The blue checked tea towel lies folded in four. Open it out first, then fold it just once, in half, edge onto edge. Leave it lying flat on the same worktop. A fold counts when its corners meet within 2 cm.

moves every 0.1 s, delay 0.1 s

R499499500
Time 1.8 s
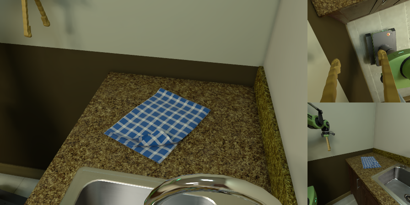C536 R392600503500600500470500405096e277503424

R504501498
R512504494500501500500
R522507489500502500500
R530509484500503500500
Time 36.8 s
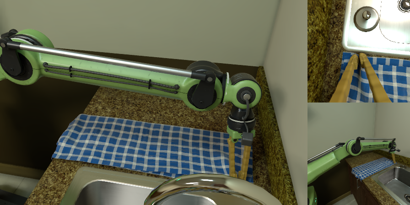C536 R557657374504595469401500489001e412581419

hold
R501499500
R501498501
R501492504500501499500
R501486508500501497500
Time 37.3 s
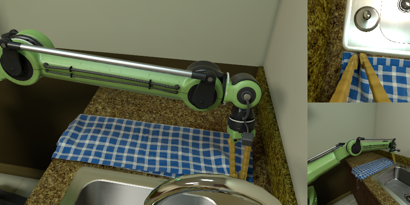C536 R557657375504595469401500489001e412581419

R500480511500502495500
R501477513500503494500
R501479512500503495500
R501482510500502496500
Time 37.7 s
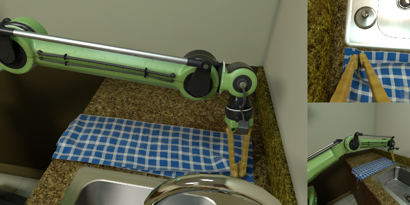C536 R557650379509595469401507492001e409572422

R500489505
hold
hold
hold
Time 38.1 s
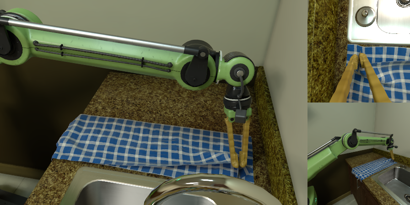C536 R558646382511594469401510494001e407568423

hold
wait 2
R501488507501501497500
R503477515502501494500
R504466522502501493500
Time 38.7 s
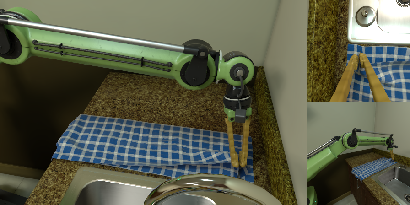C536 R558644382513594470401512494001e406567423

R506461527503501491500
R507459532504501490500
R507459535504502490500
R509464538504502490500
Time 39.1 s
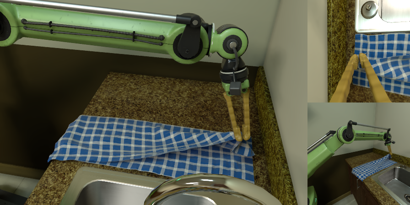C536 R560628394524593473403524497001e400556428

R508466542503501489500
R508471544502501492500
R509478547502501495500
R510487550502500497500
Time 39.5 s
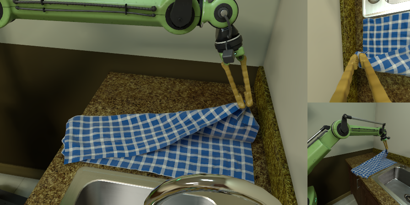C536 R564614412536591477407537500001e396549434

R509492551501500498500
R510501550
R510510550500500499500
R508516548
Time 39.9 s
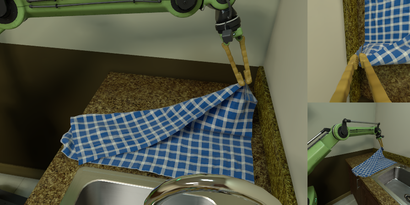C536 R569611434538590478408539502001e399553443

R508522546
R508529542
R507533538
R506537535
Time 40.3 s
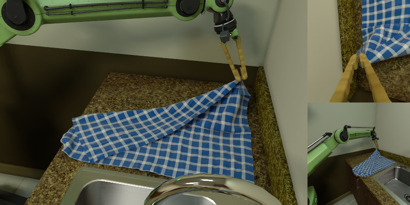C536 R573622453538590478408540502001e404562452

R506540531
R505539525
R504538520
R502534513
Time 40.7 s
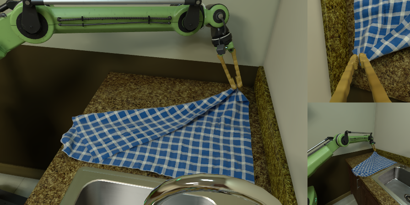C536 R576639467539590478408540501001e408571458

R501528509
R501522506
R501517504
R500508502
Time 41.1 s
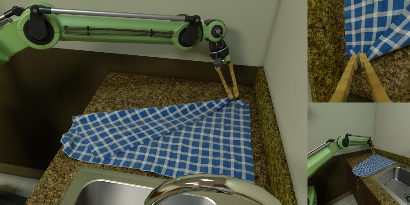C536 R577653471539590478408540502001e410576461

hold
hold
hold
R500498501500500500513
R500498501500500500527
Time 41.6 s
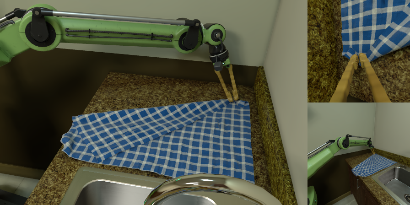C536 R577655472538590478408540502001e410577461

R499497501
R499495500
hold
hold
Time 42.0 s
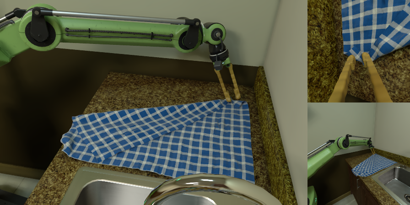C536 R577654472538590478408540502021e410577461

hold
hold
hold
R500493501e514531499
R500485501e514523499
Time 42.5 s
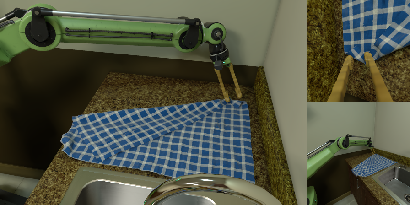C536 R577654472538590478408540502028e410577461

R499478500e514516499
R499476500e514515499
R500477500e514516499
R500482501e515520499
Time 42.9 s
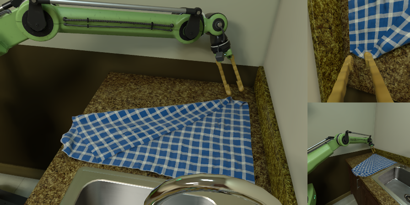C536 R577645472538590478408540502028e410569461

R500490501
hold
hold
hold
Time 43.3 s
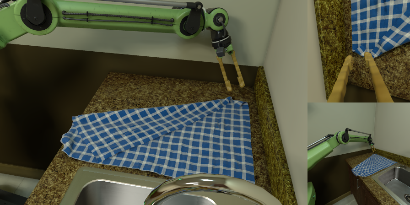C536 R577642472538590478408540502028e410564461

R499498500
hold
R493499496501500500500
R484499492502500501503
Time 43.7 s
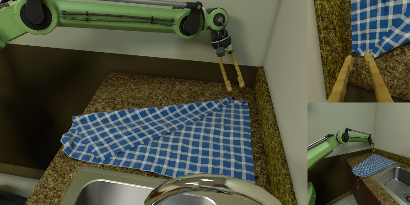C536 R577642471538590478408540502028e410564461

R474498486503501502500
R467500481504501503504
R459501476505501504500
R453500473506501505500
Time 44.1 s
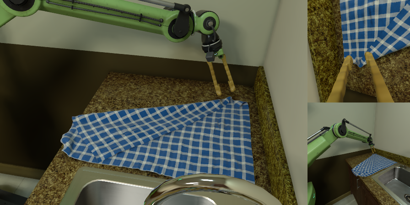C536 R564643464536592482407537504032e403549457

R450500472506501505500
R449499471506502505504
R448499471506502505500
R449499471505501506503
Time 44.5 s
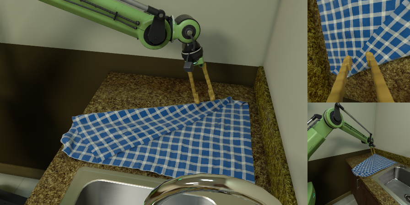C536 R542643452530595490405531509036e390530448

R449499471505501506500
R449499471506502506500
R448498471506502506500
R449498471506501506504
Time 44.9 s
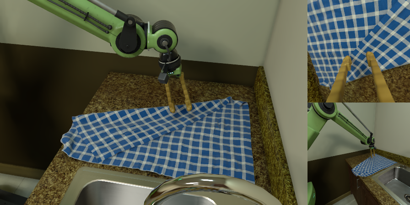C536 R520643439523597498404523514039e378518441

R449499470505501505500
R449500470505502505500
R449501471506502506500
R449503471506501506504
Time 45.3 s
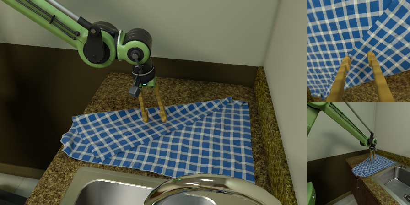C536 R498644426517598506403516517043e366509434

R451505472505501505500
R453506473505501505500
R457507475504501505500
R462508478504501505500
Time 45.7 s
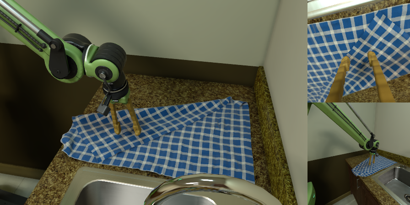C536 R477647414511598515402508520047e356504428

R467507482503501505500
R473506484502501504503
R478504488502501503500
R482502491502500502500
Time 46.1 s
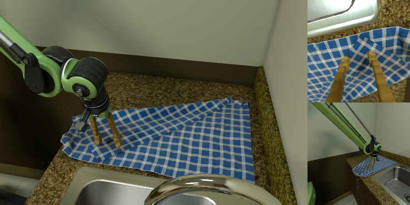C536 R464650407506598519402502522049e352502424

R490501494
hold
hold
hold
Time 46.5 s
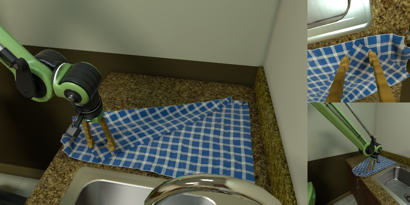C536 R461651405505598521402500522050e351501423

R497505501
R495512501500500501500
R496513501
R498509501
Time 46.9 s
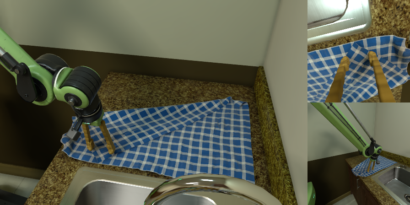C536 R459655405504598521402500522050e353502422

R499504500
R499501500
R499499500
hold
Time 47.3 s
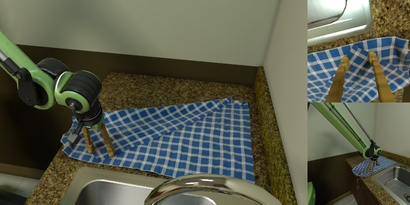C536 R459657405504598521402499522050e355503422

hold
R499500500
R499501500499500500490
R500500500
R500499501500500500490
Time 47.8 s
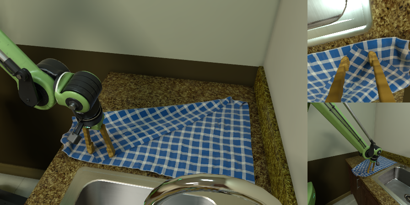C536 R459658405504598520402499522049e355504422

R500498500500500500490
R501498500500500500490
R501499500500500500490
R501499500500500500490
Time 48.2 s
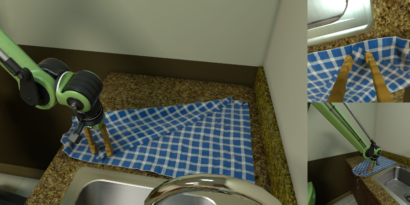C536 R460657405504598520402499522028e355504422

R500499500500500500490
R500499500500500499490
R501499500500500499492
R500499500500500500494
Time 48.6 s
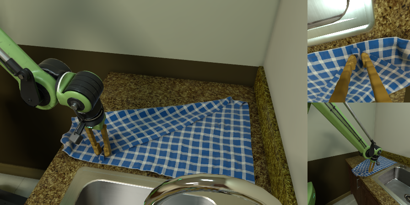C536 R460657405504598520402500522011e355504422

R500499500
R501499500500500500495
hold
hold
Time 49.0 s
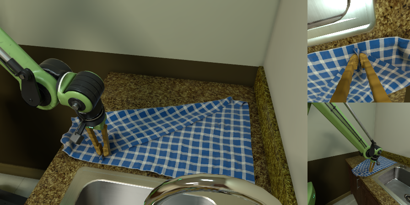C536 R461657405504598520402500522002e356504422

hold
hold
hold
R498499500
R498500500
